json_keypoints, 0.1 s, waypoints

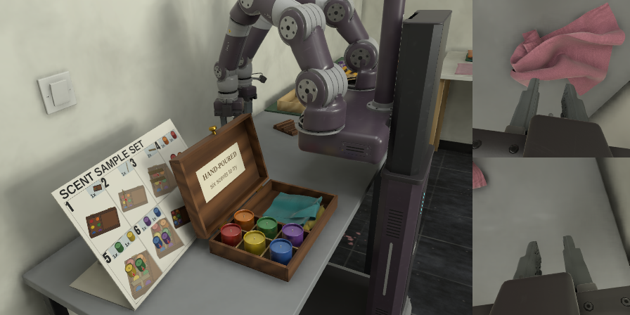R 471 -107 111, 0 1 -100, 95 -30 0, 31. L 418 80 120, 0 0 -100, 92 39 0, 31. Base. Camera -268 1120 650, 49 -75 -45, -85 -52 -6
{"right": {"points": [471.0, -109.0, 231.2, 447.0, -99.8, 111.3, 495.3, -115.1, 111.1]}, "left": {"points": [418.9, 79.3, 240.2, 441.9, 89.5, 120.1, 395.0, 69.8, 120.3]}, "base": [0.0, 0.0, 0.000]}

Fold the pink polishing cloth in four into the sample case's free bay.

{"right": {"points": [480.6, -76.9, 223.4, 457.1, -67.3, 103.4, 505.5, -82.0, 103.4]}, "left": {"points": [426.8, 104.4, 231.0, 448.2, 118.4, 111.2, 406.0, 91.9, 110.9]}, "base": [0.3, -0.5, 0.000]}
